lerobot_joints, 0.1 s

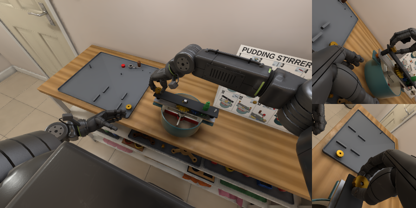R joints 87 2 -95 79 92 -49 -7, 470 177 161, -1 -2 -100, 14 99 -2, 18, tips 15 24 104, 20 55 104, 6 56 105, -8 34 51, -18 33 47. L joints -44 13 37 128 104 -58 30, 298 265 126, 29 -96 -3, -89 -29 36, 81, tips 13 10 103, 18 -89 104, 3 -90 105, -11 -90 102, -24 -88 86. Torso joints 777. Base. Camera 117 31 588, 54 24 -81, 41 -91 0
{"right_j1.pos": 87.0, "right_j2.pos": 2.2, "right_j3.pos": -94.8, "right_j4.pos": 79.1, "right_j5.pos": 92.2, "right_j6.pos": -49.1, "right_j7.pos": -6.7, "right_grip.pos": 23, "right_thumb_x.pos": 15.1, "right_thumb_y.pos": 24.4, "right_thumb_z.pos": 104.0, "right_index_x.pos": 19.8, "right_index_y.pos": 55.1, "right_index_z.pos": 104.0, "right_middle_x.pos": 5.9, "right_middle_y.pos": 55.8, "right_middle_z.pos": 104.7, "right_ring_x.pos": -8.2, "right_ring_y.pos": 33.6, "right_ring_z.pos": 51.4, "right_little_x.pos": -17.8, "right_little_y.pos": 33.2, "right_little_z.pos": 46.5, "left_j1.pos": -43.8, "left_j2.pos": 13.2, "left_j3.pos": 36.5, "left_j4.pos": 128.4, "left_j5.pos": 103.7, "left_j6.pos": -58.3, "left_j7.pos": 30.2, "left_grip.pos": 100, "left_thumb_x.pos": 12.6, "left_thumb_y.pos": 10.4, "left_thumb_z.pos": 103.3, "left_index_x.pos": 17.7, "left_index_y.pos": -89.0, "left_index_z.pos": 104.3, "left_middle_x.pos": 3.3, "left_middle_y.pos": -89.5, "left_middle_z.pos": 105.2, "left_ring_x.pos": -10.6, "left_ring_y.pos": -90.1, "left_ring_z.pos": 102.1, "left_little_x.pos": -23.7, "left_little_y.pos": -87.9, "left_little_z.pos": 85.7, "t1.pos": 777.0, "forward.pos": 0.0, "left.pos": 0.0, "turn_left.pos": 0.0}

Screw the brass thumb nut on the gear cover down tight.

{"right_j1.pos": 89.3, "right_j2.pos": 1.6, "right_j3.pos": -97.9, "right_j4.pos": 89.6, "right_j5.pos": 62.2, "right_j6.pos": -55.6, "right_j7.pos": 50.3, "right_grip.pos": 5, "right_thumb_x.pos": 15.2, "right_thumb_y.pos": 51.4, "right_thumb_z.pos": 93.0, "right_index_x.pos": 18.8, "right_index_y.pos": 46.3, "right_index_z.pos": 101.9, "right_middle_x.pos": 4.9, "right_middle_y.pos": 40.6, "right_middle_z.pos": 98.6, "right_ring_x.pos": -8.2, "right_ring_y.pos": 33.6, "right_ring_z.pos": 49.4, "right_little_x.pos": -16.8, "right_little_y.pos": 34.2, "right_little_z.pos": 45.0, "left_j1.pos": -43.7, "left_j2.pos": 13.2, "left_j3.pos": 36.4, "left_j4.pos": 128.3, "left_j5.pos": 103.5, "left_j6.pos": -58.3, "left_j7.pos": 30.3, "left_grip.pos": 100, "left_thumb_x.pos": 12.6, "left_thumb_y.pos": 10.4, "left_thumb_z.pos": 103.3, "left_index_x.pos": 17.7, "left_index_y.pos": -89.0, "left_index_z.pos": 104.3, "left_middle_x.pos": 3.3, "left_middle_y.pos": -89.5, "left_middle_z.pos": 105.2, "left_ring_x.pos": -10.6, "left_ring_y.pos": -90.1, "left_ring_z.pos": 102.1, "left_little_x.pos": -23.7, "left_little_y.pos": -87.9, "left_little_z.pos": 85.7, "t1.pos": 777.5, "forward.pos": 0.1, "left.pos": 0.2, "turn_left.pos": 0.0}
